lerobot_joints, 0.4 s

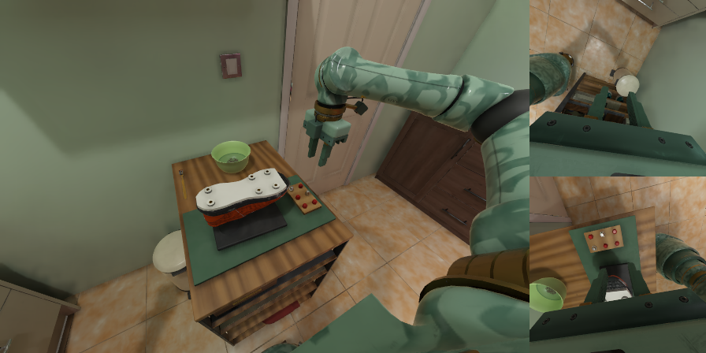R joints 113 67 -96 108 138 -118 -9, 448 -349 254, 0 1 -100, -100 -1 0, 36. L joints 94 71 -71 104 130 -125 -4, 475 413 262, 13 5 -99, 97 18 14, 34. Torso joints 311. Base. Head -26 43. Camera 150 -37 553, 66 -33 -68, -44 -90 0
{"right_j1.pos": 113.5, "right_j2.pos": 67.1, "right_j3.pos": -95.6, "right_j4.pos": 108.3, "right_j5.pos": 138.5, "right_j6.pos": -118.3, "right_j7.pos": -9.4, "right_grip.pos": 33, "left_j1.pos": 94.3, "left_j2.pos": 71.0, "left_j3.pos": -71.0, "left_j4.pos": 103.7, "left_j5.pos": 129.7, "left_j6.pos": -125.3, "left_j7.pos": -4.1, "left_grip.pos": 31, "t1.pos": 311.4, "forward.pos": 0.0, "left.pos": 0.0, "turn_left.pos": 0.0, "pan.pos": -26.3, "tilt.pos": 42.6}

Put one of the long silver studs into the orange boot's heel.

{"right_j1.pos": 96.3, "right_j2.pos": 57.0, "right_j3.pos": -90.5, "right_j4.pos": 89.3, "right_j5.pos": 122.5, "right_j6.pos": -106.3, "right_j7.pos": -41.5, "right_grip.pos": 33, "left_j1.pos": 94.3, "left_j2.pos": 71.0, "left_j3.pos": -71.0, "left_j4.pos": 103.7, "left_j5.pos": 129.7, "left_j6.pos": -125.3, "left_j7.pos": -4.1, "left_grip.pos": 31, "t1.pos": 311.3, "forward.pos": 0.1, "left.pos": 0.0, "turn_left.pos": 0.0, "pan.pos": -26.2, "tilt.pos": 42.6}
